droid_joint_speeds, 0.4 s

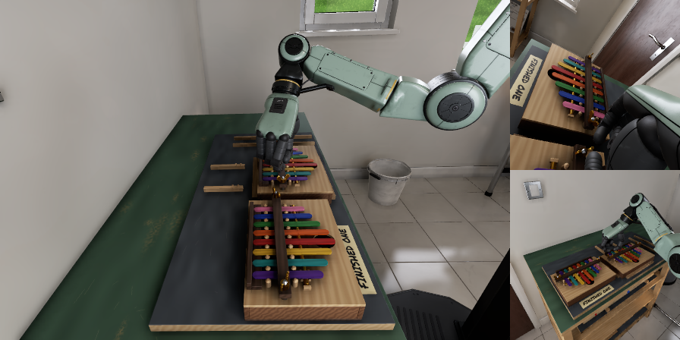R joints 6 15 94 39 -105 -78, 550 76 114, 0 0 -100, 11 99 0, 5, tips 22 39 129, 24 73 131, 8 52 89, -13 49 79. Torso joints 751. Camera 431 629 434, 28 -82 -50, -95 -30 -3

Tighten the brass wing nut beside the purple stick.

[-0.05, 0.04, -0.12, 0.00, -0.04, -0.21, 0.96, 0.000, 0.000, 0.000, 0.000, 0.000, 0.000, 0.000, 0.000, 0.000, 0.000, 0.000, 0.000, 0.000]
